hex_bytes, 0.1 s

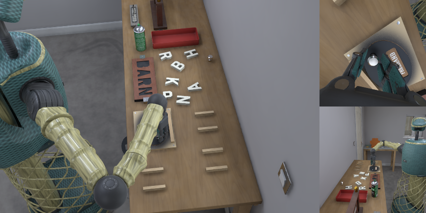R -63 1408 1005, -2 100 1, -72 -2 69, 39. Camera 1470, -3 77 64, 100 4 0

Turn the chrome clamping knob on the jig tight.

7FE7F68038008057F9FF4
